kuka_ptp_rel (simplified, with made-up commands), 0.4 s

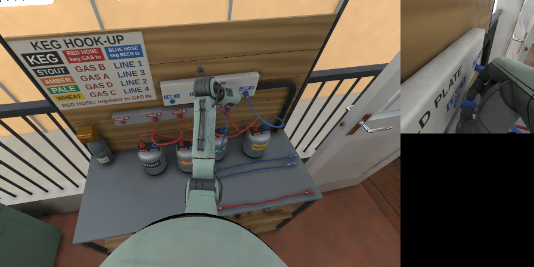R joints 7 33 94 -27 -88 74, 774 -169 362, 50 8 -86, 17 -98 1, 5, tips 22 39 128, 24 72 130, 8 54 75, -14 52 67. Torso joints 698. Base. Camera 105 -6 953, 63 -5 -78, -9 -100 0

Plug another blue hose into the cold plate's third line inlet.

PTP_REL {A1 -0.25, A2 0.16, A3 -0.52, A4 -0.53, A5 0.47, A6 1.07}
GRIP(0.0)
SET_thumb({thumb_x 1.9, thumb_y 12.4, thumb_z -7.0})
SET_index({index_x 2.5, index_y -12.0, index_z -7.9})
SET_middle({middle_x 0.0, middle_y 0.7, middle_z 1.0})
SET_ring({ring_x 0.0, ring_y -1.1, ring_z 0.0})
